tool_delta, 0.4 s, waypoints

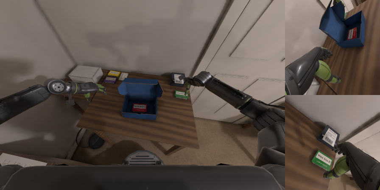R 327 541 481, 1 100 0, 22 0 98, 86, tips 15 -4 124, 21 97 126, 4 97 125, -13 97 122, -28 96 107. L -291 494 369, 1 99 16, -81 10 -57, 83, tips 15 2 125, 21 -96 125, 4 -96 125, -13 -96 122, -27 -93 108. Base. Head 0 52. Camera 1413, 0 79 61, 100 0 0

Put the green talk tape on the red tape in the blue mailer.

R501516595500500501499t500500500i500499500m500500500r500499500l500501500 L500500500500500500499i500501500m500500500r500500500l499497498 B500500500
